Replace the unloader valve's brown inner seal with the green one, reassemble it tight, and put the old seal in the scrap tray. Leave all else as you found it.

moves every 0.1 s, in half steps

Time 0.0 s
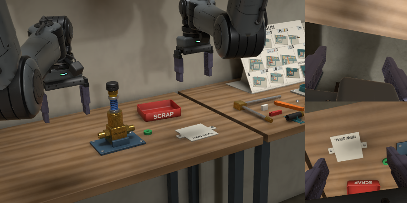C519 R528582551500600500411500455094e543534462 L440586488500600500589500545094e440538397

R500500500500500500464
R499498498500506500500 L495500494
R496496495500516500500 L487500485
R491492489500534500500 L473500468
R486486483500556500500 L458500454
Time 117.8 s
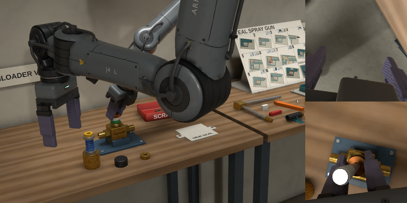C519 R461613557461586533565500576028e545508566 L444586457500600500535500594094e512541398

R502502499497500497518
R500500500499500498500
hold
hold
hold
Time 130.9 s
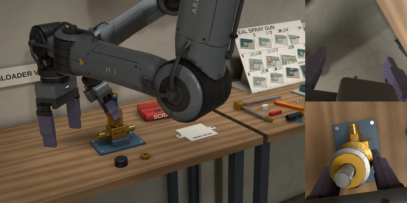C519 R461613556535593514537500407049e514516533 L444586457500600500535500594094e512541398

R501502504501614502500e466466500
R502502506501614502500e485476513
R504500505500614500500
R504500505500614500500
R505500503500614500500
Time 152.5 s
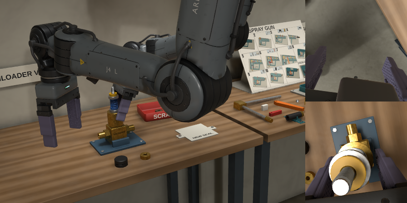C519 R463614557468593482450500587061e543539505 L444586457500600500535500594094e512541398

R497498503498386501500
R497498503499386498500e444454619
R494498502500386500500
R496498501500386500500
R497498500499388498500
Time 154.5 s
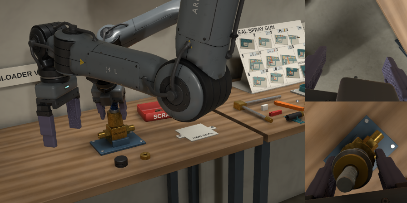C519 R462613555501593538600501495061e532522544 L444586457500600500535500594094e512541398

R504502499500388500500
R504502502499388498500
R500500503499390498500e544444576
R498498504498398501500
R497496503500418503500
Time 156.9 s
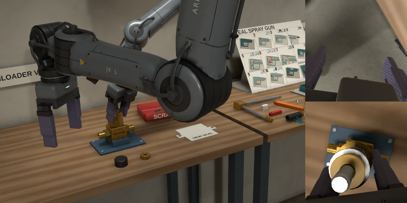C519 R463614555475593527573500568049e542507566 L444586457500600500535500594094e512541398

R493500501501608502500
R491498502501610502500
R493498504501610502500
R493498504501610502500
R494498505501610502500
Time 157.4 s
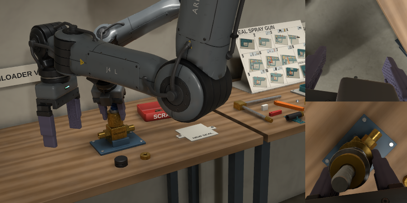C519 R462614555510593535596500471049e528520545 L444586457500600500535500594094e512541398

R494498505500610500500
R495498507500610500500
R495500507500610500500
R497500505500610500500e440456480
R498500504502610499500e472476492
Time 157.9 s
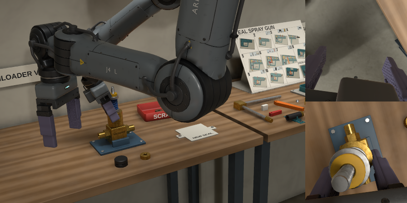C519 R461614556536593509523500403049e509512533 L444586457500600500535500594094e512541398

R501500504500610500500
R503500503500610500500
R503500500500610500500e507490526
R503500500500608500500
R503500500499602498500
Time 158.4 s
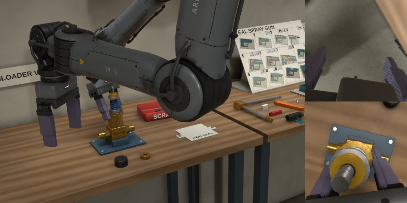C519 R462614557526593474429500430049e510509538 L444585457500600500535500594094e512541398

R503500500499594498500
R503500500500588500500
R502500499500582500500
R502500499500580500500
R500502497500582500500e577572489
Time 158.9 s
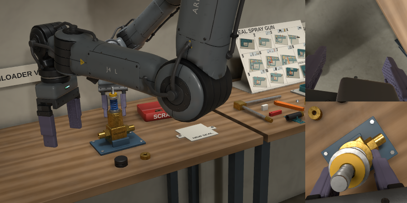C519 R462614557499593463400500503049e519512546 L444586457500600500535500594094e512541398

R500502494500588500500
R500502494500596500500
R500502494500604500500
R499502493500608500500
R496502493500610503500e575560379
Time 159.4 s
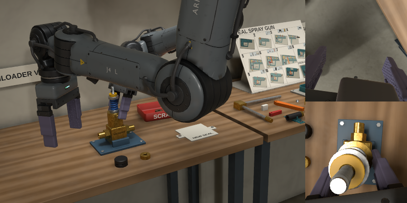C519 R463614557470593479444500583049e545535529 L444586457500600500535500594094e512541398

R496500493500606503500e554546361
R495500494500594503500e532528369
R496500495500580503500e513512396
R496500495500568503500e503502424
R499500496498562501500e494498441
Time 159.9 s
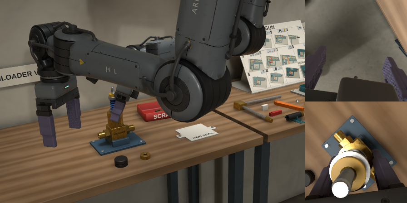C519 R463614556463593506517500599050e553542500 L444586457500600500535500594094e512541398

R502500496500558500500
R499500496500552500500
R499500496500544500500e489496481
R499500496498534501500
R500500497500522500500
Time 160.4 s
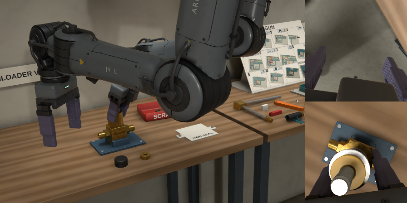C519 R463614556468593520552500585050e551541493 L444585457500600500535500594094e512541398

hold
hold
R499500498500504500518
hold
hold
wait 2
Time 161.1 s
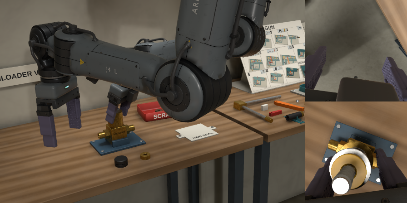C519 R463614555468593520554500584068e551541493 L444586457500600500535500594094e512541398

hold
hold
hold
R510496494
R524490485
R545486469497498500500e547504472
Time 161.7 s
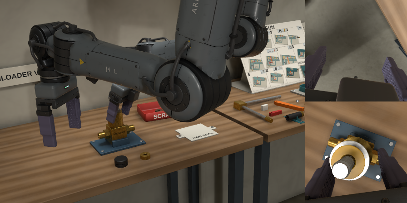C519 R466613554469593521555500584068e553541491 L444585457500600500535500594094e512541398

R558484460497494500480e569504472
R554490464500474497500e561502479
R539498472498450494500e535500486
R521506479496422490500
R516514481497402487500
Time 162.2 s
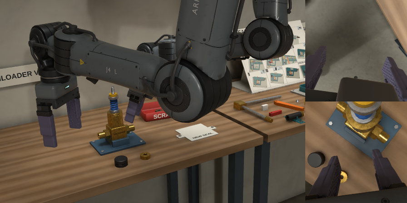C519 R477611545468594507521499598048e565542486 L444586457500600500535500594094e512541398

R511518482500392487500
R510518481502390487500
R510518481505390488500e474502559
R510518481508390488500e482502565
R510518481509390489500e490500564
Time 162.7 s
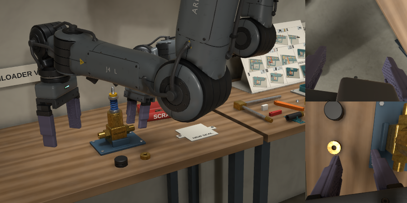C519 R480616540486598486426499567048e558542499 L444586457500600500535500594094e512541398

R509518479512390492500e494498563
R509518479513390497500e504496563
R510518478511392498500e510494563
R510520475511392501500
R512520477512392505500
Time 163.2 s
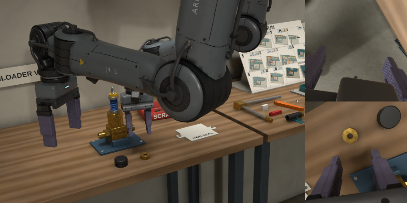C519 R483621534502600494405500469048e560541517 L444585457500600500535500594094e512541398

R512518477512392508500
R512520477509396508500
R510524481505414509500
R508528485504436507500
R506530492501464504500
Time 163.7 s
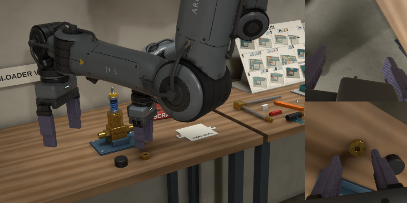C519 R486628529496600502462501408048e565536534 L444586457500600500535500594094e512541398

R500528497500486503500
R497516500
hold
hold
hold
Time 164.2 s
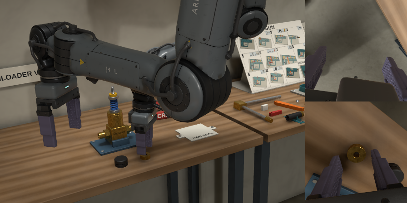C519 R486632528495600502468500405048e564535536 L444586457500600500535500594094e512541398

R502512499
R502522499
R502526499
R500522500500502500460
R500514500500502500460
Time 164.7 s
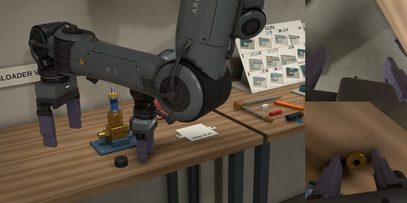C519 R487637528495600502467500406048e562536535 L444586457500600500535500594094e512541398

R499504498500498500460
R499500498
R500500500500500500461
R500500500
hold
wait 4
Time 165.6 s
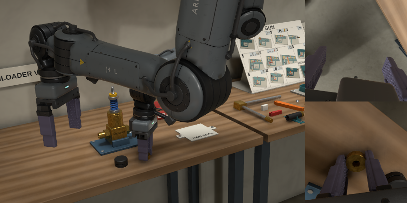C519 R486637528495600502468500405031e562536535 L444586457500600500535500594094e512541398

R500488500
R500474500498496501500
R498452504500484500500
R495436510500466500500
R488428513499438498500e489480539
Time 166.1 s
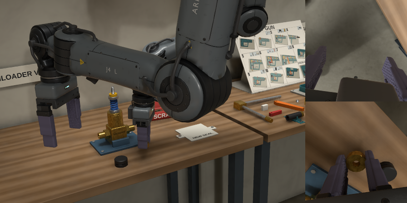C519 R486626529494600501486500401031e564535538 L444586457500600500535500594094e512541398

R485426516499414498500e472472550
R483422520500400500500
R484422519502396499500
R483420520502394499500e453452559
R480420520499392498500e445428577
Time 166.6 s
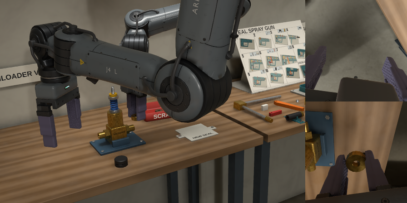C519 R481604534495600497573501431031e556525552 L444586457500600500535500594094e512541398

R483420520500392497500e439408585
R484422522500394497500e439398576
R483428526499394498500e441396564
R476438531499394498500e442396550
R469456540500394500500e439402534
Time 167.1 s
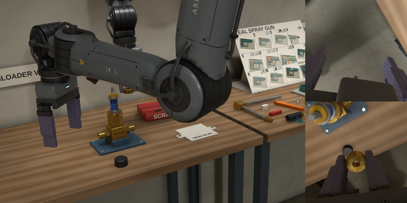C519 R476586541501600495597500525031e540499571 L444586457500600500535500594094e512541398

R459474551500396500500e441414517
R455488558500400500500e445440500
R453494556500406500500e451464489
R461500547500422500500e460480487
R471502533501440502500
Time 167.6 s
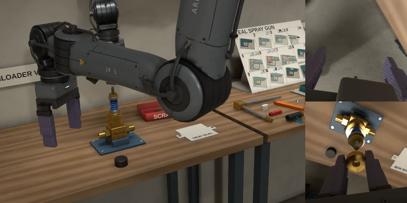C519 R464583554505600497546500589031e526484571 L444586457500600500535500594094e512541398

R483508520501464502500
R492512509500484500500
R497510503500494500500
hold
hold
hold
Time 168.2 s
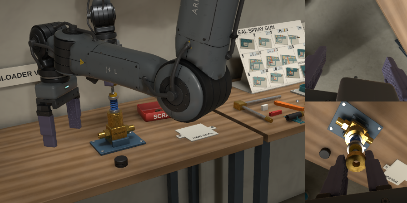C519 R462585556504600498534500594031e523484570 L444586457500600500535500594094e512541398

R500502500
R502506499
R502510499
R500512500
R500512500
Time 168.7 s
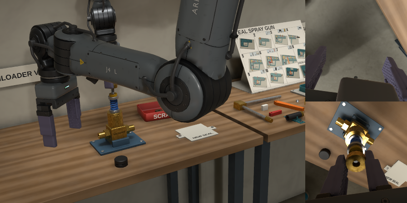C519 R462588556504600498534500594031e523485569 L444586457500600500535500594094e512541398

R501512502
R501510502
R500510503
R500512503
R501512502
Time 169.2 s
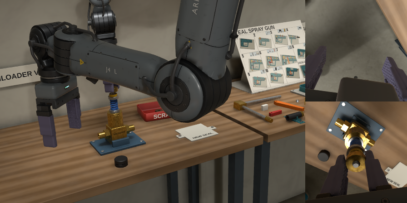C519 R462591556504600497534501594031e523486568 L444586457500600500535500594094e512541398

hold
hold
R503506503502524499500
R504508502502550499500
R504508502503578500500
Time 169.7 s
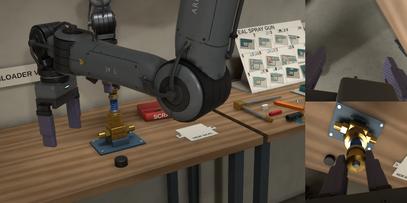C519 R462591556504600497557500582031e523488568 L444585457500600500535500594094e512541398

R504508502502598499500
R504508502500608500500
R503508500500610500500
R503506500500612500500
R503506500500612500500
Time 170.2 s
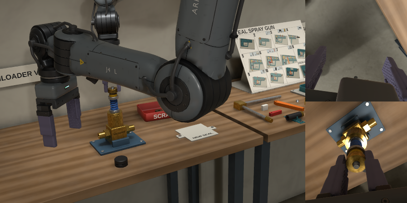C519 R463591556500600495600500495030e529493569 L444586457500600500535500594094e512541398

R503506500500610500500
R500506500500610500500
R500504500500612500500e514516498
R500504500500612500500
R498504501500610500500
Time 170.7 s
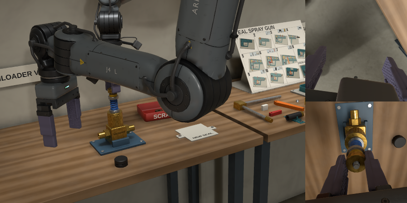C519 R463591556496600498547500412030e533498568 L444586457500600500535500594094e512541398

R498504501500610500500
R498504501500612500500
R498502501500612500500
R497502503500612500500
R497502503501610502500
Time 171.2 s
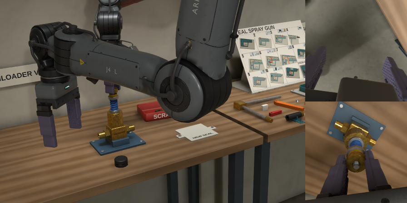C519 R463591556496600502448500414030e535504565 L444586457500600500535500594094e512541398

R498502504501612502500
R498502504501608502500e494514487
R498502504501588502500
R498502504500564500513
R500502506500538500500
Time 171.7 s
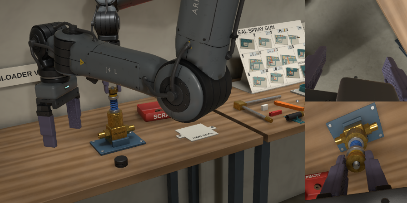C519 R463591556499600504403500476030e534507562 L444586457500600500535500594094e512541398

R500502506501516502500
hold
hold
hold
hold
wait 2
